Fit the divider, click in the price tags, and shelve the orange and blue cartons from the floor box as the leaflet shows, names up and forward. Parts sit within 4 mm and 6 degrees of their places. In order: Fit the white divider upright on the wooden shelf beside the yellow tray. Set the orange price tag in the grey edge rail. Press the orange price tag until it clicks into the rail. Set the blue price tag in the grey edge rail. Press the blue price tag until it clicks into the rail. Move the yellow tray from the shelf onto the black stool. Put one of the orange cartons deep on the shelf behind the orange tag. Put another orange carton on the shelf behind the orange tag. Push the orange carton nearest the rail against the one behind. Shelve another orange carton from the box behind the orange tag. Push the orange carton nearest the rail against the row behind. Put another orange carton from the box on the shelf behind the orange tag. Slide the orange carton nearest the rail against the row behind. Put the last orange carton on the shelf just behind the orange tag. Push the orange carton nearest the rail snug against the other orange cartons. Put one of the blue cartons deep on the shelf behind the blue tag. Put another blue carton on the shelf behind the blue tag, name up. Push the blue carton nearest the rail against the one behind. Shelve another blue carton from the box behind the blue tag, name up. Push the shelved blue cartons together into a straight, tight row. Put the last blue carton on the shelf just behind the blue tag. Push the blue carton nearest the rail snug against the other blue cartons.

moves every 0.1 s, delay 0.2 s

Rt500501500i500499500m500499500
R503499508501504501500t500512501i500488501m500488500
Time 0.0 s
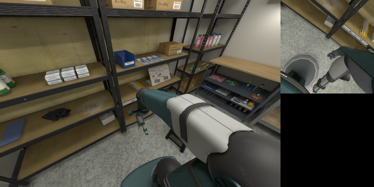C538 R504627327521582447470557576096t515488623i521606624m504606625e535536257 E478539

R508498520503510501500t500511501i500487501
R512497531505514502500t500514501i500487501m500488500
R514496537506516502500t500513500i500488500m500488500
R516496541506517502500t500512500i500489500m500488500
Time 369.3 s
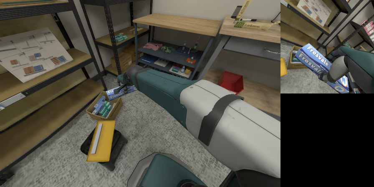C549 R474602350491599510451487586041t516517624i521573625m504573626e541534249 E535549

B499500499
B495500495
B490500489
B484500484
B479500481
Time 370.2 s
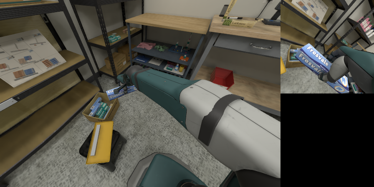C549 R474602350491599510451487586041t516517624i521573625m504573626e540534247 E535549

B455501453
R500499500 B450502448
B447502441
R501499500 B443503437
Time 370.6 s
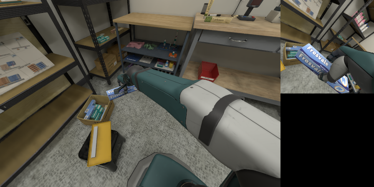C549 R474602350491599510451487586041t516517624i521573625m504573626e540534246 E535549

B439503433
B436504429
B433504426
B432505424
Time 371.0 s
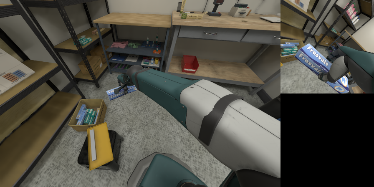C549 R474602351491599510451487586041t516517624i521573625m504573626e541534249 E535549

B430505421
B428505420
B426505419
R501499500 B426506417
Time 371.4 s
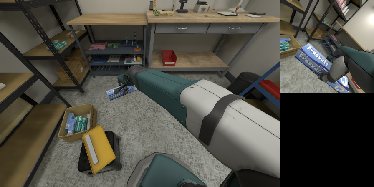C549 R474602351491599510451487586041t516517624i521573625m504573626e541534249 E535549

B426506416
B425506418
B425506419
B426506419
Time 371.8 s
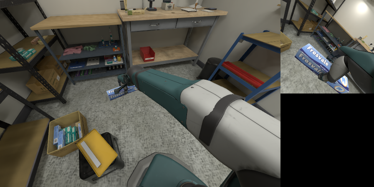C549 R474602351491599510451487586041t516517625i521573625m504573626e540534245 E535549

B428506421
B430506423
B432506425
B434505429
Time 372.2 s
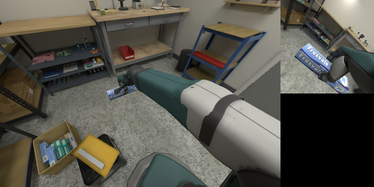C549 R474602351491599510451487586041t516517624i521573625m504573626e540534246 E535549

B436505433
B439505436
B443504440
R500500500 B447504446
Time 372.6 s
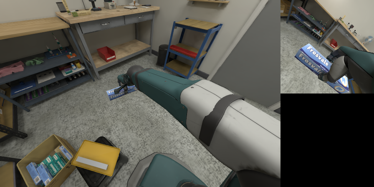C549 R474602351491599510451487586041t516517624i521573625m504573626e541534249 E535549

B451503450
R500499500 B455503455
B459502461
B464502466
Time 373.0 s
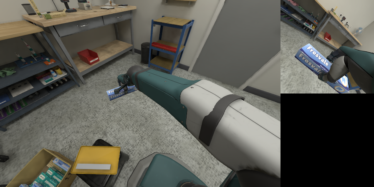C549 R474602350491599510451487586041t516517624i521573625m504573626e541534249 E535549

B469501472
B474501477
R499499500 B479501483
B485500488
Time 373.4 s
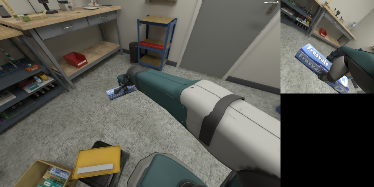C549 R474602350491599510451487586041t516517625i521573625m504573626e541534249 E535549

R500500500 B490500493
B495500496
B499500500
R500499500 B501500505
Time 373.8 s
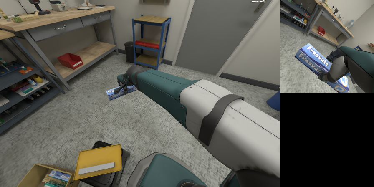C549 R474602350491599510451487586041t516517624i521573625m504573626e541534249 E535549

B501500511
B500500518
B500500525
R500499499 B500500532
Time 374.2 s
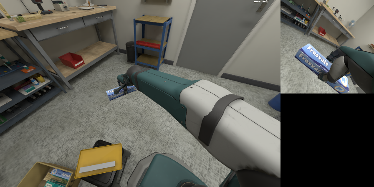C549 R474602350491599510451487586041t516517624i521573625m504573626e541534249 E535549

B500500539
R499499499 B499500545
B499500550
B500500555
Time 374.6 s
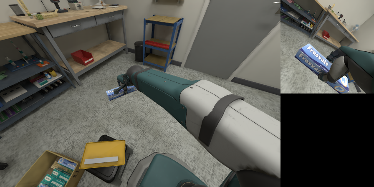C549 R474602350491599510451487586041t516517625i521573625m504573626e541534248 E535549

B500500560
R500499500 B500500565
B499500569
B500500573
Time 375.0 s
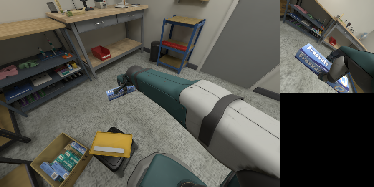C549 R474602350491599510451487586041t516517624i521573625m504573626e540534248 E535549

B500500576
B500500579
B499500581
R499499499 B499501583
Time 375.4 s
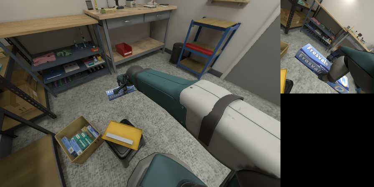C549 R474602350491599510451487586041t516517625i521573625m504573626e540534248 E535549

B499501585
R500499500500500500500 B499501586
B499501586
B500501586
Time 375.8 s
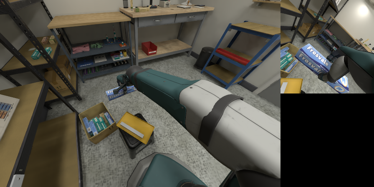C549 R473602350491599510451487586041t516517624i521573625m504573626e540534248 E535549

B500501586
B499501585
B499501583
B499501581
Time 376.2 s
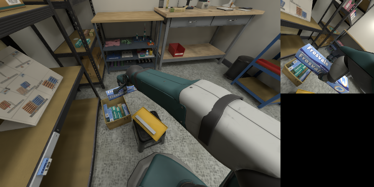C549 R473602350491599510451487586041t516517624i521573625m504573626e540534248 E535549

B499501578
B499501575
B499501571
B499501567
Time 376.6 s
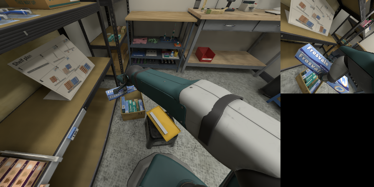C549 R473602350491599510451487586041t516517624i521573625m504573626e540534249 E535549

B499501563
B500501559
B500501553
R501499500 B499501547
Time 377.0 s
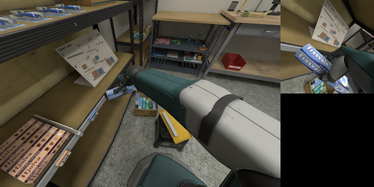C549 R473602350491599510451487586041t516517624i521573625m504573626e540534249 E535549

Rt500515497i501493499m499495499 B499501542
B499501537
B499501531
B499501524
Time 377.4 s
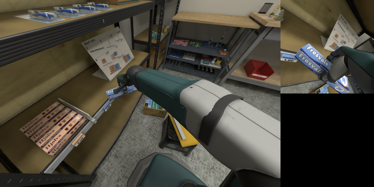C549 R474602350491599510451487586041t516517624i522573625m504573626e541534249 E535549

B499501518
R501499500 B500501511
R501499500 B500501506
hold
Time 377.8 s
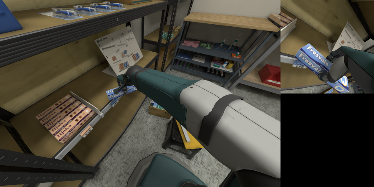C549 R474602350491599510451487586041t516517624i522573625m503574626e541534249 E535549

hold
R487500504501496499500 B500500500
R473501509502493497500
R462502513503490496500
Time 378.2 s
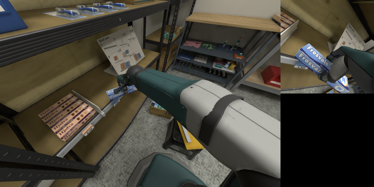C549 R472602351491599511449486585041t515517624i522573625m503574626e540534250 E535549

R456502514504488496500
R452502514505488496500
R451502514505488496500
R451502514505489496500
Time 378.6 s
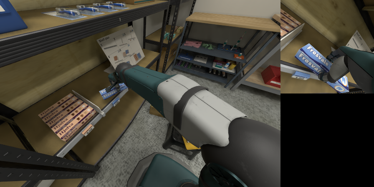C549 R457603357496599514437487576041t515517624i522573626m503574626e530539260 E535549

R452503515505489496500
R452502515505489496500
R453502514505490497500
R459505514504492498500
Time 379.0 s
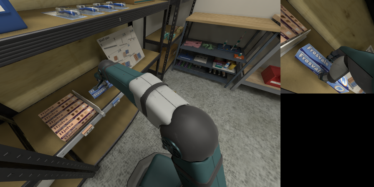C549 R434604364500598521423487562041t516517624i522573626m503574626e517550272 E535549

R465507513503494499500
R473510512502496499500
R480512510
R488514506
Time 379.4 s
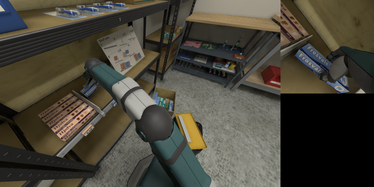C549 R420607370501597524417487554041t516517624i522573626m503574626e505566281 E535549

R495515502
R499514500
R501514500t501511499i499494499m500496499
R501509500t500504500i500498500m500498500
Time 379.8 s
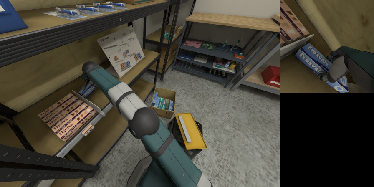C549 R416615372501597525417487554041t516518624i522573625m503574626e503570283 E535549

Rt500499500i500501500m500501500
Rt500497500i500503500m500503500
Rt500495500i500505500m500505499
R500500500t500492500i500509500m500510499
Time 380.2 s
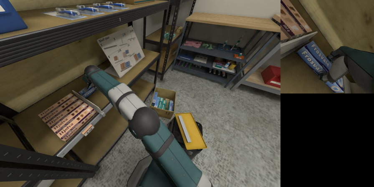C549 R416617372501597525417487554044t516516624i522575626m503575627e503570283 E535549

Rt500495500i500507500m501507499
Rt500498500m501504499
Ri499500500m501500500
Rt500501500m500499500
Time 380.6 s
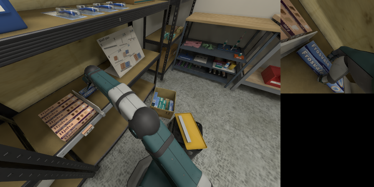C549 R416617372501597525417487554058t515510624i521583626m504584626e503570283 E535549

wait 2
R501488500
R503476498
R513474492
R525481486500501500500i500501500
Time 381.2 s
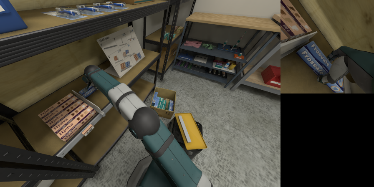C549 R416612372501597525417487554057t515510624i521582626m504583626e503569282 E535549

R537486487500503500500
R544491492500504500500
R548496500500506500500
R549498505500507500500
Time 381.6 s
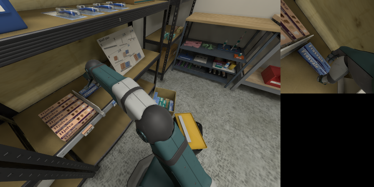C549 R428606367501597525418486556058t515510624i521583626m504583626e514554274 E535549

R550500508499507500500
R548500509499507499500
R542500509500506499500
R533499507500505500500
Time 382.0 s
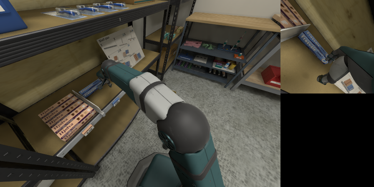C549 R449606369503597525424486564058t515510624i521583626m504583626e524546269 E535549

R519499504
hold
hold
hold
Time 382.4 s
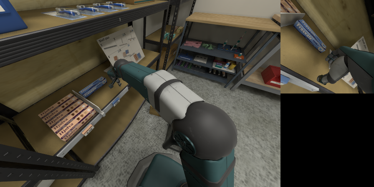C549 R460606371505597525428486568058t515510624i521583626m504583626e528543268 E535549

B500500499
R500500500500500500500 B500500495
B500500488
B500500481
